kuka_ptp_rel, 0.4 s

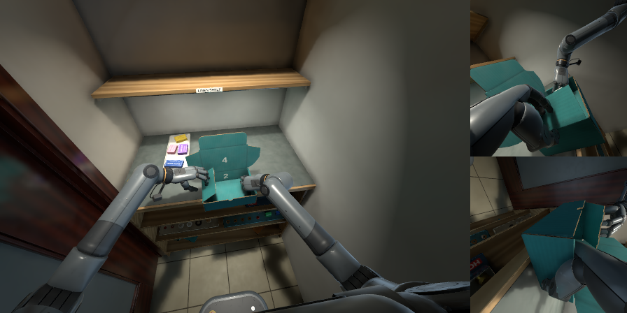R joints 5 23 -23 101 40 -47 -88, 589 -147 876, 73 -9 -68, 0 99 -13, 4, tips 16 38 122, 24 58 124, 6 57 123, -13 57 120. L joints 16 33 -20 101 81 -62 -47, 544 90 954, 6 -37 -93, -32 87 -37, 38, tips 17 -24 123, 26 -74 124, 6 -82 124, -16 -84 121. Torso joints 766. Base. Camera 127 -9 1524, 71 -9 -70, -13 -99 0

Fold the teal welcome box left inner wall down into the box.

R: PTP_REL {A1 -0.06, A2 -0.02, A3 -0.02, A4 0.11, A5 -0.13, A6 -0.03, A7 0.07}
R: GRIP(0.0)
L: PTP_REL {A1 8.81, A2 -2.18, A3 -11.14, A4 -7.35, A5 -10.79, A6 -0.56, A7 -6.59}
L: GRIP(47.2)
L: SET_thumb({thumb_x -1.3, thumb_y 18.5, thumb_z 3.2})
L: SET_index({index_x 0.7, index_y -9.9, index_z 0.7})
L: SET_middle({middle_x 0.0, middle_y -0.6, middle_z 1.3})
L: SET_ring({ring_x 0.3, ring_y 3.7, ring_z 0.0})
